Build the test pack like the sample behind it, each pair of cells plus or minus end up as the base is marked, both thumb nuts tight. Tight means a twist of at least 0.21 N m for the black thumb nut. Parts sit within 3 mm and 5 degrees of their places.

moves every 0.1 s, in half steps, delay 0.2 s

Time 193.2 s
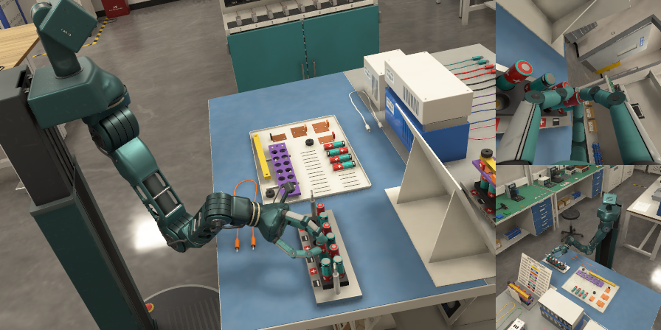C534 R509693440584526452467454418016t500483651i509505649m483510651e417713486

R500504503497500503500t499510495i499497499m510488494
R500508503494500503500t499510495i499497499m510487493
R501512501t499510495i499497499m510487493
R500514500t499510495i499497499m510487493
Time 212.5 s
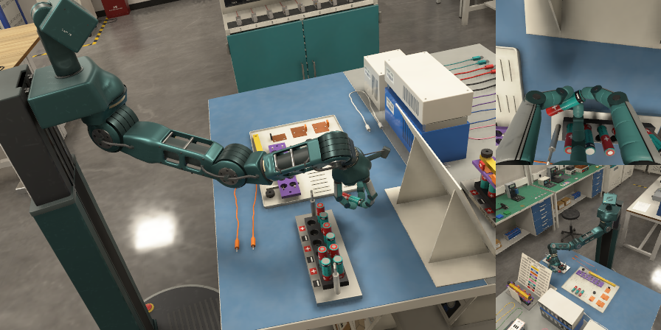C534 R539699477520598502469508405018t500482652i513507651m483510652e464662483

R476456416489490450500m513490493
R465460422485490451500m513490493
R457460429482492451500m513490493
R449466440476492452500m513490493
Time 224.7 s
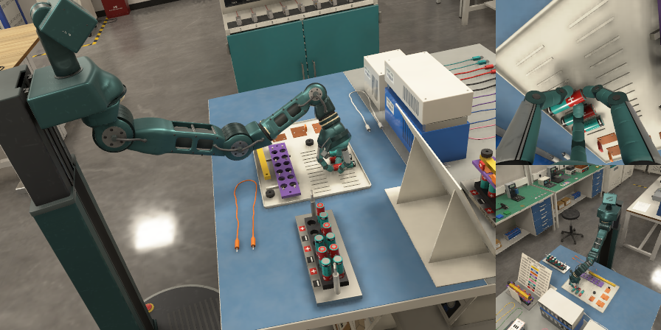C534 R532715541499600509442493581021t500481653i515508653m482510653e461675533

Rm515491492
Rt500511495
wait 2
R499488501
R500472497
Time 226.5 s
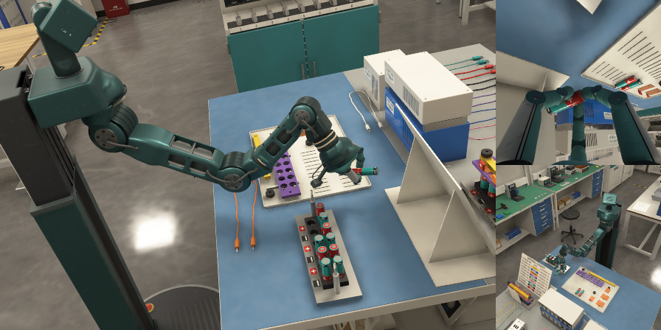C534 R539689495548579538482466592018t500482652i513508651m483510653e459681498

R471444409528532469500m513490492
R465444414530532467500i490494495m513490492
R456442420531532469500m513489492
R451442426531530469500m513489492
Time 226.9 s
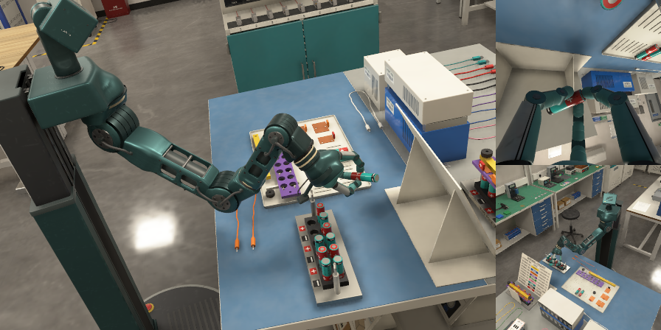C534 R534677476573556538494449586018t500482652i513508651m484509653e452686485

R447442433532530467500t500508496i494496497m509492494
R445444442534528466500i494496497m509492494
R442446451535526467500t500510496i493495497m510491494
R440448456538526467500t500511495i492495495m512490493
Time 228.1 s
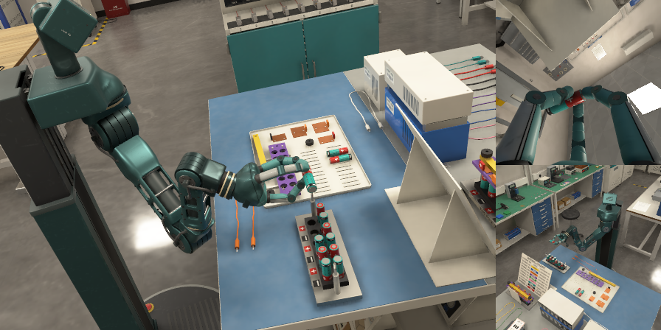C534 R505649451599485505484407534018t500482652i513508652m484510652e427702472

R499498499501500499500i491494495m513488492
R486496498519506491500i491494495m513488492
R472492499540512482500i491494495m513488492
R470494500551514479500i491494495m513488492
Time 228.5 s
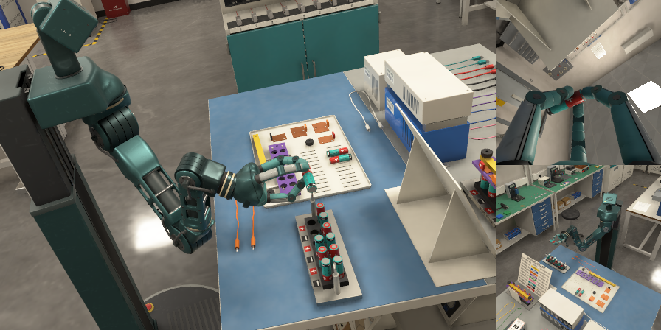C534 R504648450598482503482406529018t500482652i513508652m484510652e426702472

R476502503553512480500t499512494i491494495m513488492
R485512505556512483500t499512494i492494495m513488492
R492520506557510484500t499512494i492494495m513488492
R498530509559510486500i492494496m513488492
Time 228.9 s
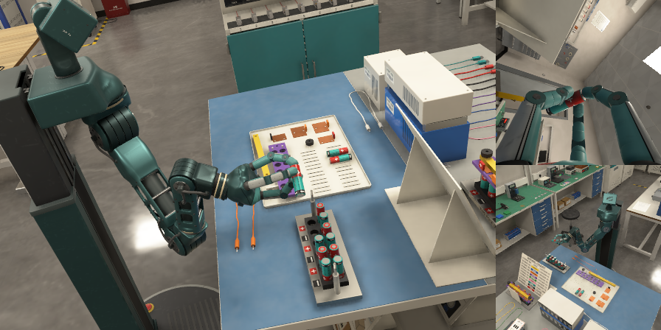C534 R499648450595472484470405494018t500482652i513508652m483510652e421708477

R503540508559508489500i492494496m513488492
R511552512559508491500i492494496m513488492
R516564518559508494500t499512495i492494496m513488492
R522578523556508497500t499512495i492494496m513488492
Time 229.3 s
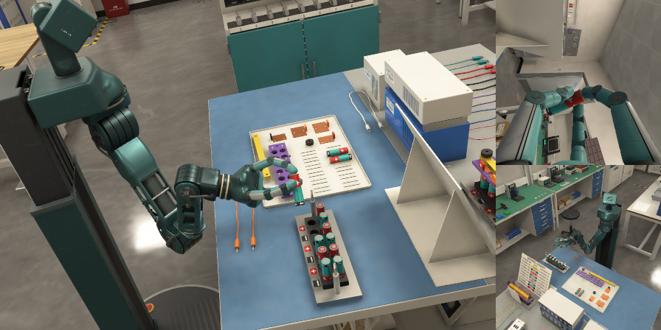C534 R499655451591474468462416462018t500482652i513508652m483510652e417712483

R524590524554508500500t499512495i492494496m513487492
R524600527547506502500t499512494i492494496m513487492
R521600527538504502500t499512494i492494496m513487492
R515590522527504503500t499512494i492494496m513487492
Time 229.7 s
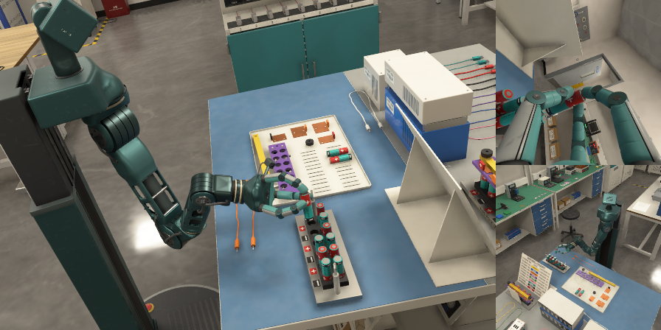C534 R504675456588491453457440432018t500482652i513508652m484510652e409719496

R511578515519502503500t499512494i492494496m512487492
R506556508t499512494i492495496m512487492
R502536504503500500500t499512494i493495496m512487492
R500518503t499512494i493495496m512487492
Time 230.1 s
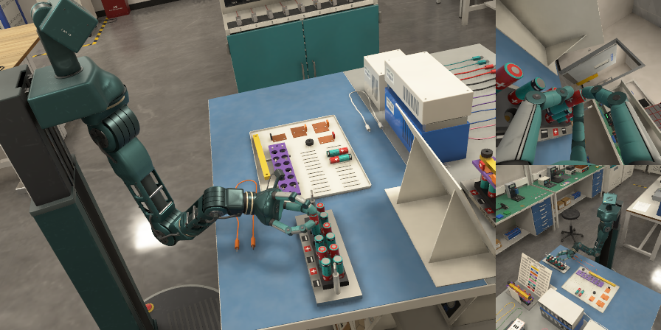C534 R507691459587499451457450425018t500482652i513508652m483510652e403721501

R500506500501500501500t499512494i493495496m512487492
R500500500t499512494i493495496m512487492
Rt499512494i493495496m512487492
Rt499512494i493495496m512487492
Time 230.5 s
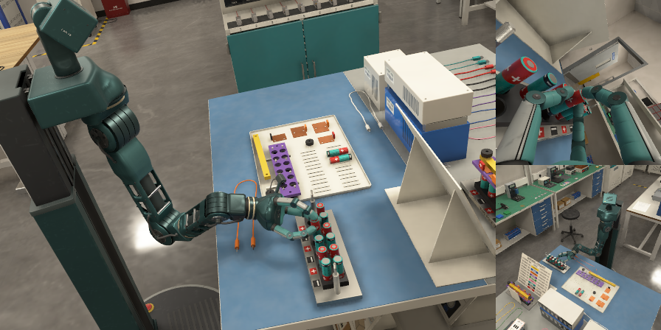C534 R507694460587500450457450425018t500482652i513508652m483510652e401721503

Rt499512494i493495496m512487492
Rt499512494i493495496m512487492
Rt499512494i493495496m512487492
Rt499512494i493495496m512487492
Rt499512494i493495496m512487492
R500500500t499512494i493495496m512487492
R500504500t499512495i494495497m512487493
R499508501500500503500t499512495i494495497m512487493
R499512501t499512495i494495497m512487493
R500514500t499512494i494495497m512486492
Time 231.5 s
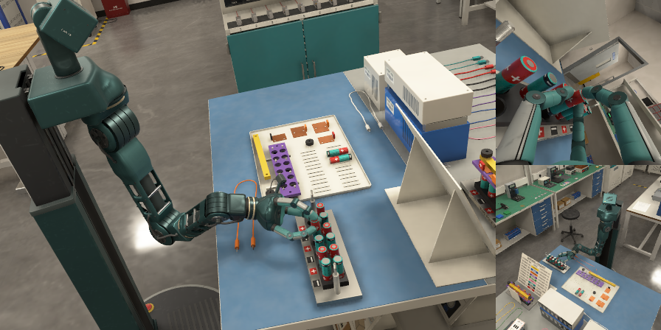C534 R507695460587501451457450425019t500482652i513508652m483510652e401721503

R500514500t499512494i494495497m512486492
R500510500t499512494i494495497m512486492
R500506500t499512494i494495497m512486492
Rt499512494i494495497m512486492
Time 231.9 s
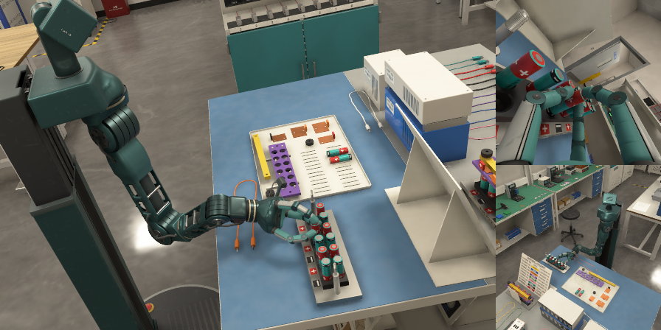C534 R507698460587501451458450425019t500482652i513508652m483510652e400722504

Rt499512494i494495497m512486492
Rt499512494i494495497m512486492
R500500500t499512494i494495497m512487492
R500506500t499512494i494495497m512487492
R500512500t499512494i494495497m512487492
R500512500t499512494i494495497m512487492
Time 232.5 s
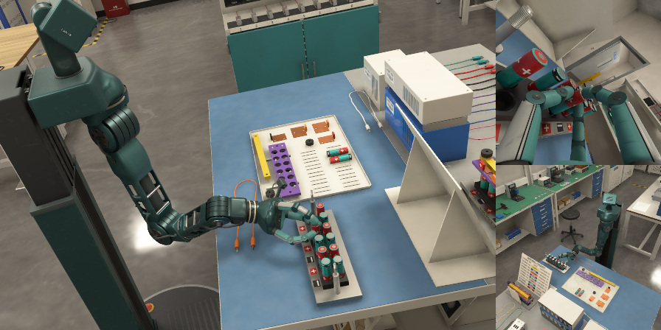C534 R507699460587501451458450424019t500482652i513508652m483510652e400722504

R500510500t499509496i495496498m509491495
Rt500503498i498499499m503496498
Rt500499500i501500500m499500500
Rt500499500i501501500
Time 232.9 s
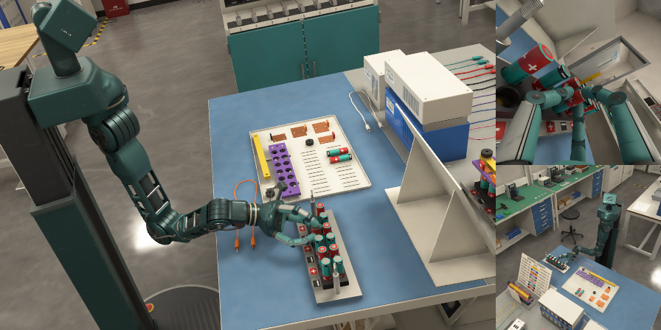C534 R507701460587501451458450425019t500482652i514508652m483510652e399722504

Rt500499500i502501500m499501500
Rt500498500i502501500m498501500
Rt500496500i505503500m496502500
Rt500496500i505503500
Rm499501500
hold
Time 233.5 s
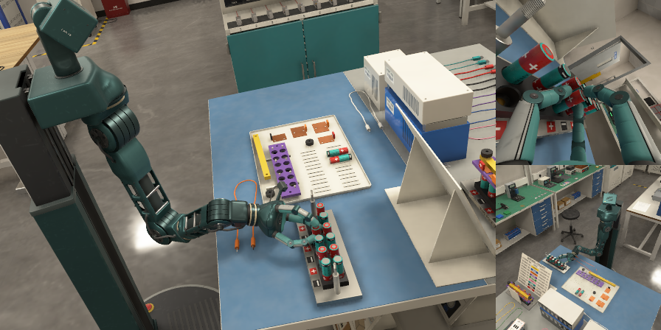C534 R507701460587501451458450424028t500477652i518510652m479512653e399722504

Ri501501500
hold
hold
R490490505
R479480511
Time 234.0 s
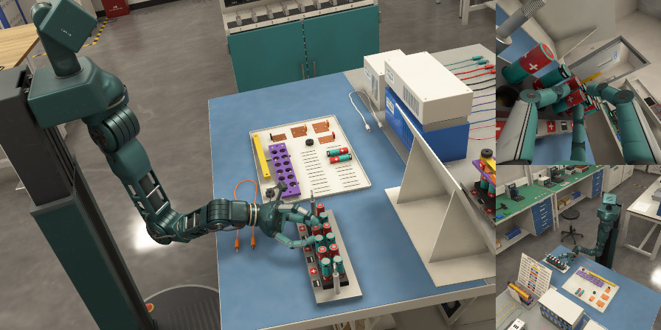C534 R507701460587501451458450424032t500476652i521512652m479512653e399722504

R468464517
R461448516497500497500t500501500m502499499
R460428496484496497500m501500500
R468416473470490494500
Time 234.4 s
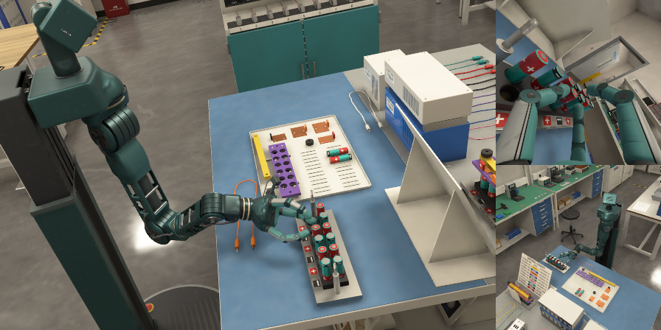C534 R501694463587500451457450425032t500476652i521512652m479512653e396722506

R482416460457484494500
R497424459452482494500
R507434466447480496500
R514442475448478498500
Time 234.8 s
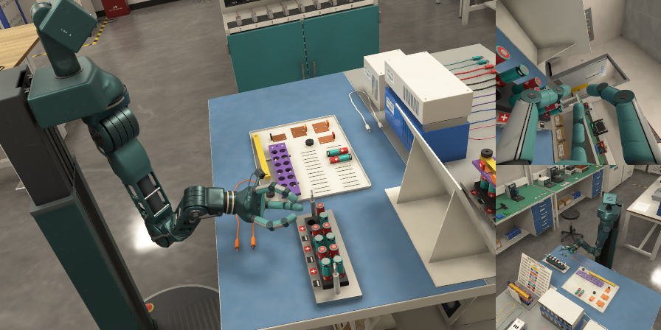C534 R497676456591484462462432437031t500477652i521512652m479512653e402720498

R520450483446478500500
R525458487446476500500
R529466494446474503500
R534470501448474504500
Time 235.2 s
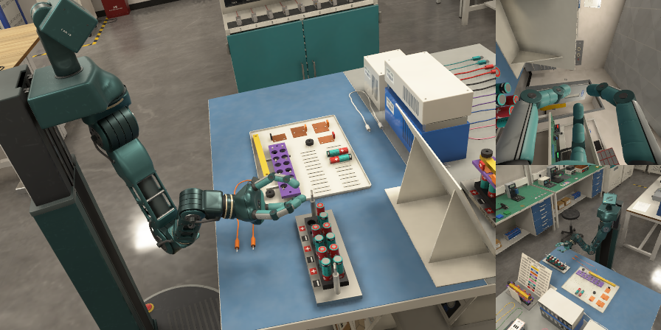C534 R501665453595473486470412462031t500477652i521512652m479512653e411715486

R540476509448474504500
R545482516449472505500
R551490524449470508500
R554494530451468510500
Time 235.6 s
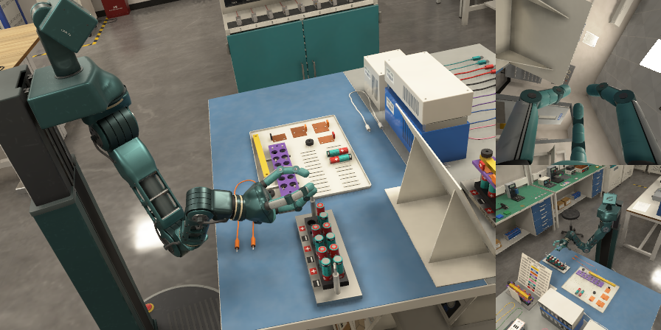C534 R507661454596475512476404489031t500477652i521512652m479512653e418710478

R558500537452468511500
R562504545452468511500
R564512555454466512500
R564516560458466513500
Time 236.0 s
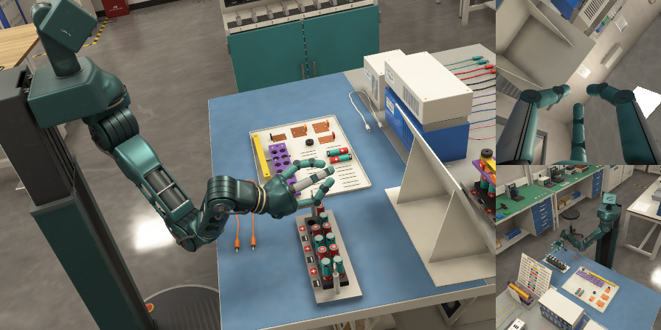C534 R521661463590493543482404522031t500477652i521512652m479512653e433697471

R564522569460468515500
R562526578460468515500
R557530586460468518500
R548530584463470517500
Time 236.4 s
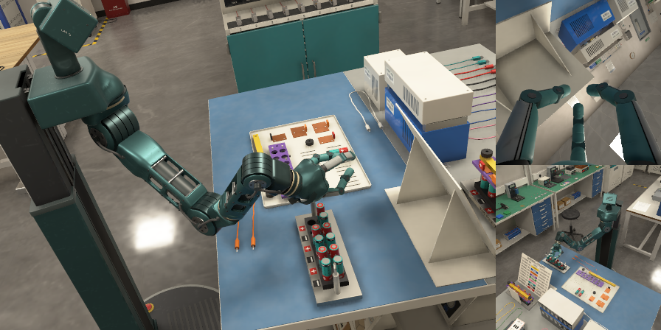C534 R534666478576518563482413546031t500477652i521512652m479512653e447686475

R530518554476482511500
R509506519
hold
hold
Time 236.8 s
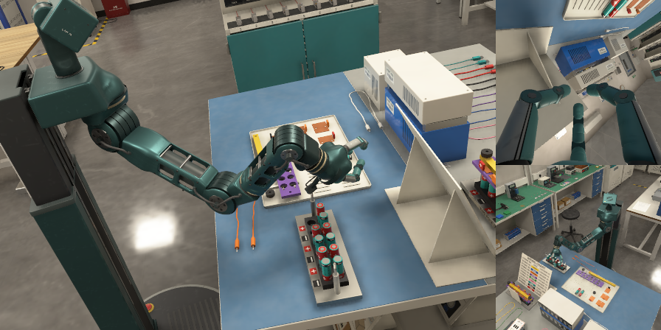C534 R540671490564535568482420558031t500477652i521512652m479512653e455680481

hold
hold
R516516542486486509500
R530532581471474517500
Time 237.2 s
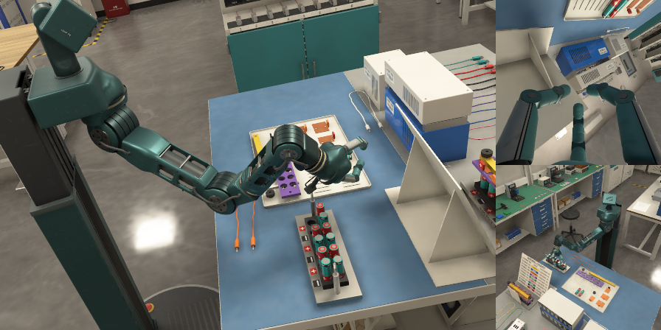C534 R540670490564535568482420558031t500477652i521512652m479512653e455680481

R532540605463470520500
R525544606461470519500
R514544607461472519500
R505542605461472519500
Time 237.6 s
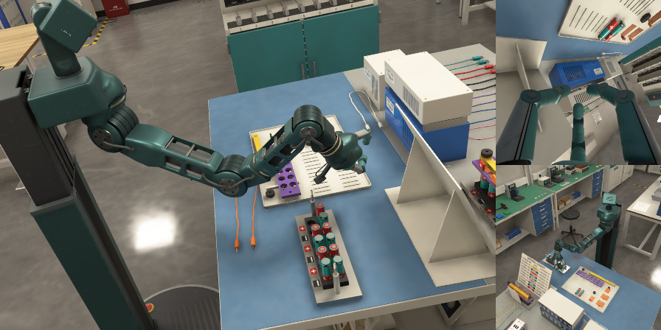C534 R545679509544558568478433571031t500477652i521512652m479512653e463672494

R497542602460472518500
R490542601457472518500
R482544600456474516500
R476542595454474515500
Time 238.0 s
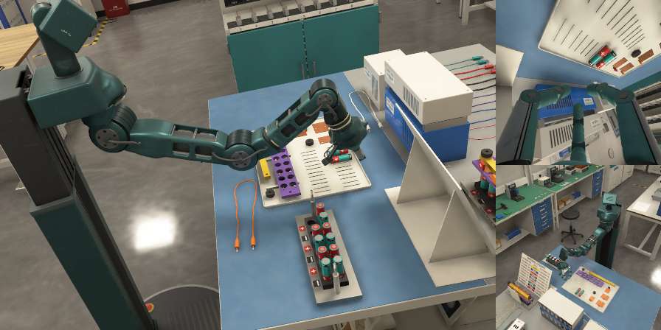C534 R544689530521581555470452582031t500477652i521512652m479512653e468665512

R469540591453474514500
R465536584452474511500
R463534577452474508500
R465532568455476505500
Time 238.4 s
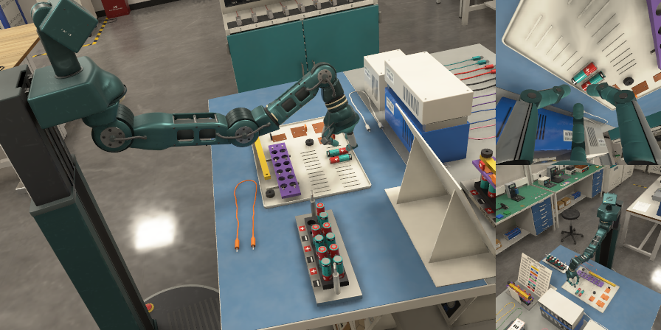C534 R537698548504596527457478587031t500477652i521512652m479512653e467660532

R469528555460480502500
R474526541467484500500
R484524526477488498500
R491520516487492499500
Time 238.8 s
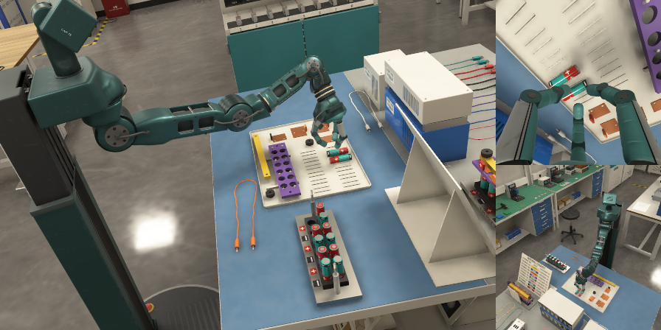C534 R531704559500600498444502583031t500477652i521512652m479512653e462658547

R495512506494496500500
hold
hold
hold
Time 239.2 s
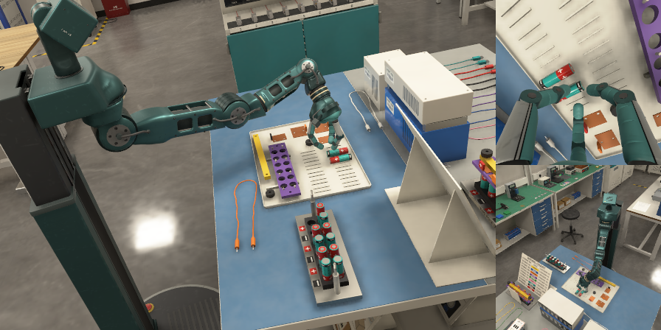C534 R529707561500600492441507580031t500477652i521512652m479512653e460658550

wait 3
R500512500
R501524499499502499500
R501530499
R501528499
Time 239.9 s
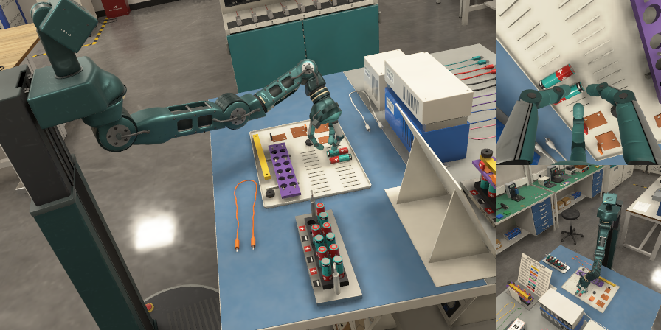C534 R529709561500600492441507581031t500477652i521512652m479512653e460659550

R499526499
R500524500
R500516500
hold
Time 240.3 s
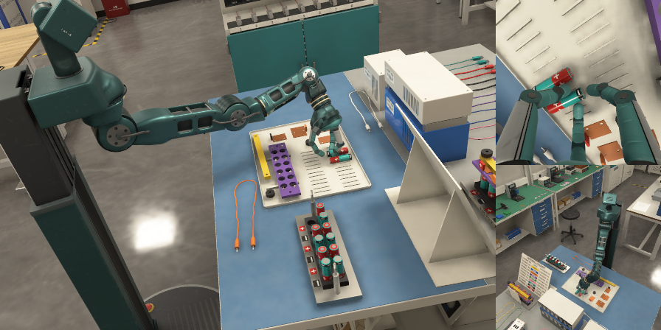C534 R529715561501600491442508581031t500477652i521512652m480512652e460660550

hold
Rt500503500i498499500m502499500
Rt500505500i496498500m503498500
Rt500505500
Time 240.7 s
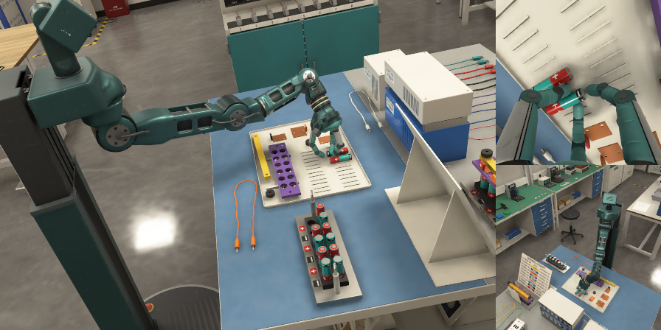C534 R529715561501600492442508581030t500477652i521512652m481511652e460660550

Rt500499500i496498500m503498501
Rt500499500i496498500m499501501
Ri496498500
Ri496498500
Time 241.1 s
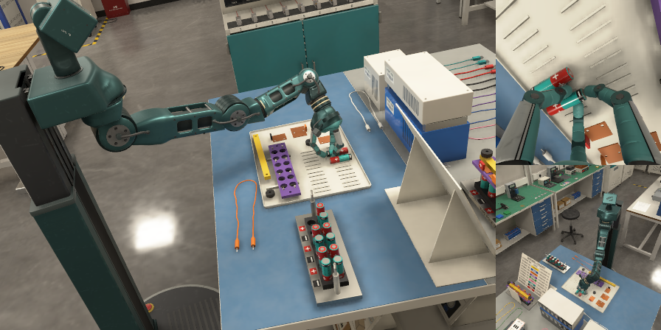C534 R529715561501600492442508581024t500478653i516509652m483510652e460660550

Rt500504498i497498498m504498499
Rt500508496i492496495m509495496
Rt500512495i488493493m514492493
hold
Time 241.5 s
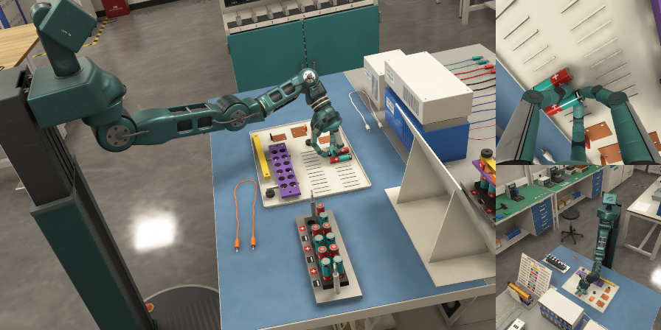C534 R529715561501600492442508581020t500480652i513508651m484509652e460660550

hold
hold
R499488499
R500470497
R505448488503502500500t500508497i492496496m511494495
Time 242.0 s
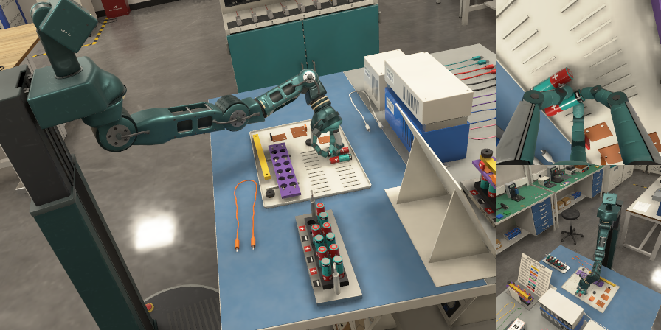C534 R529715561501600492442508581018t500481652i512507651m484509651e460660550

R512436475507504498500t500506497i495497497m509495496
R523438442517510493500t500508497i494496497m510494496
R534450412525514490500t500509496i492496496m512493494
R537464388528516487500t500510495i491495495m513492493
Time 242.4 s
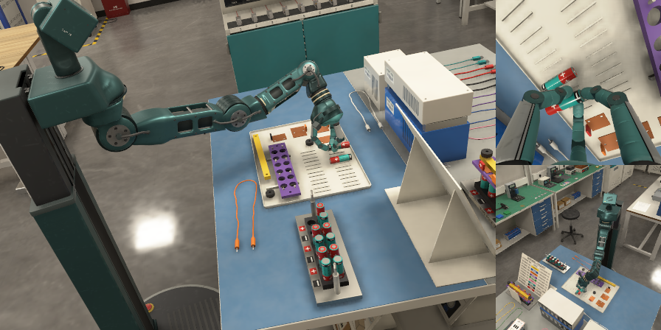C534 R531705558502600495444505582018t500480652i512507651m484509651e462661545

R535468381529516483500
R528472377530518479500t500510496
R519470377530518476500
R512470376528518474500
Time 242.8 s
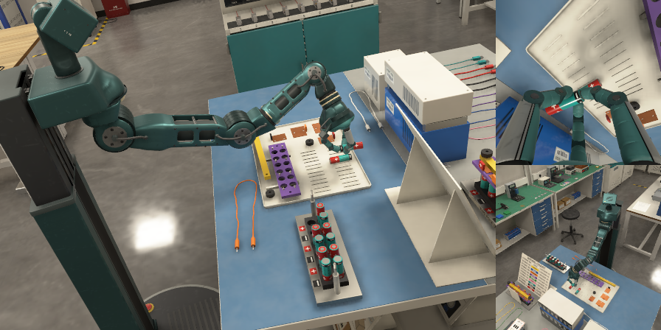C534 R538698538511599512452495588017t500481652i512507651m485509652e465667531

R505466375525520472500
R497464378524520470500
R488462379525520469500
R479458384525522466500
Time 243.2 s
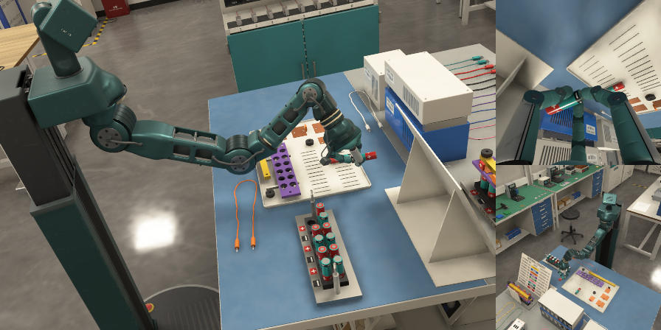C534 R542691513532590529462484591017t500481652i512507651m485509652e464675512

R470454387524522465500
R464452394524522465500
R457450399525522463500
R447446406526524462500i492496496m513492493
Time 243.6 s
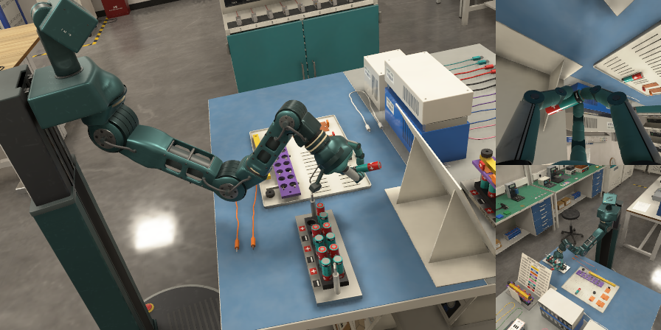C534 R538680485560571537473474593017t500481652i512507651m485509652e455685490

R440444414526524462500
R435442425526522462500t500509496i494497497m511493494
R433440434529522462500t500507497i496498498m509494495
R429440444533522460500m509494495
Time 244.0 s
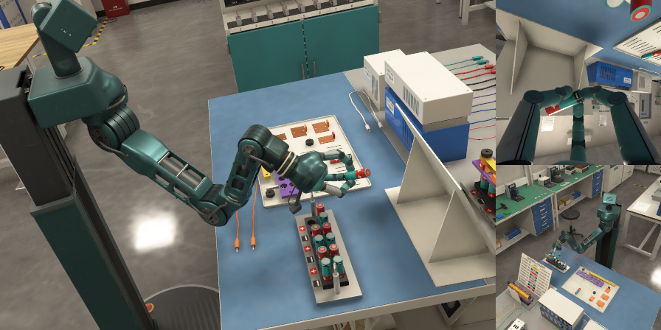C534 R527668466583544536480463591018t500481652i512507651m485509652e443693478

R428442454535520461500m509494495
R430444467538518461500t500508496i495497497m511493494
R432446474541516461500t500509496i493496497m512492493
R437452481543514464500t500510496m513492493
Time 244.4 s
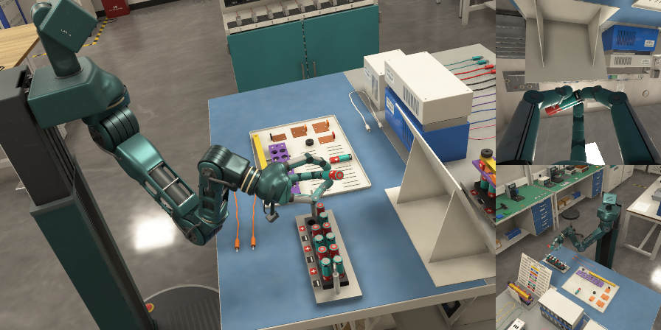C534 R513655454595511528482447583018t500480652i512507651m485509652e431699472

R445458486542512468500i492495496
R467474495529506480500m513492493
hold
hold
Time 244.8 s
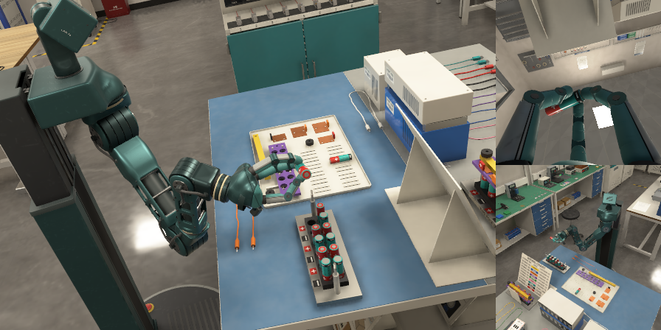C534 R500644450597480516474430567018t500481652i512507651m485509651e422704472

R501502499
R497498497504500498500
R483488498521504489500
R467478497539506478500
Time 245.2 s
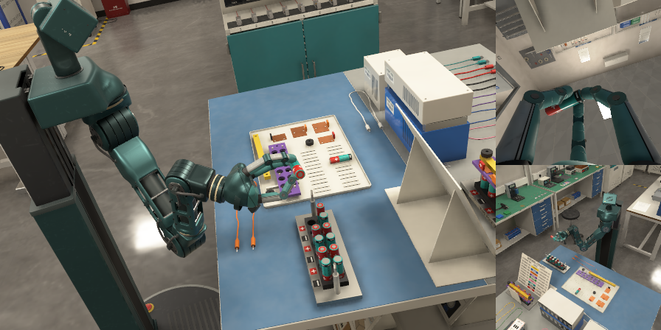C534 R500644450596478516473429565018t500481652i512507651m485509651e422704472

R463478496551508473500
R469484499555506475500
R479494500555504477500
R486502498558502480500t500511495i493496496m513491492
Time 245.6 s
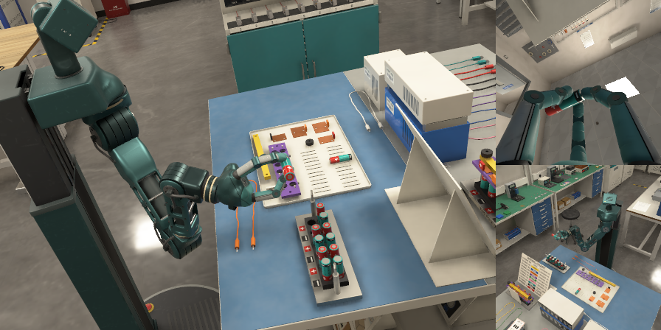C534 R493639449592461502464417544018t500481652i512507651m485509651e417709475

R492510500559500483500
R499520504559500486500
R507530507560500487500
R513538509560500490500
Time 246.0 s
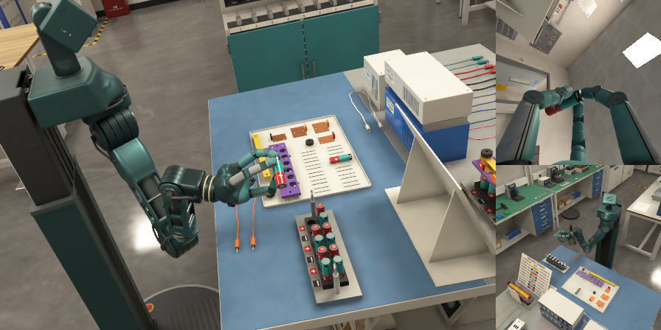C534 R491640448587453485454412512017t500481652i512507651m485509651e415712480

R519548515559498494500
R525560520559498497500
R530570527559498500500
R533580535558498504500
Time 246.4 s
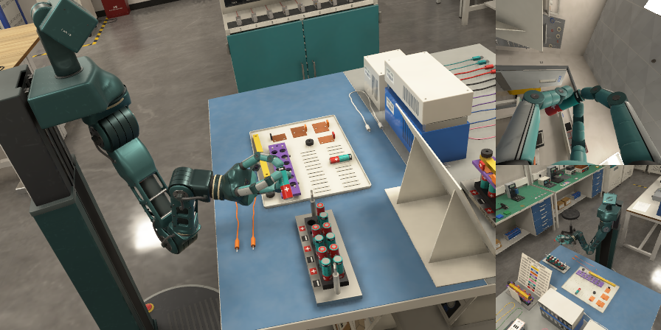C534 R494649450584459463448420470017t500481652i512507651m485509651e412716490

R533590544554496509500
R534596549550496510500
R531600552542496511500i494496497m513491492
R527598551534496510500
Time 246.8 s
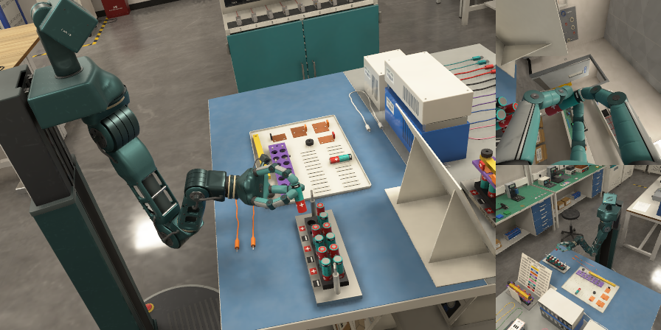C534 R501668458585481451451437439017t500481652i512507651m485509651e407719499

R519588542525496509500
R511574529515498508500
R507556517507498504500
R503538508
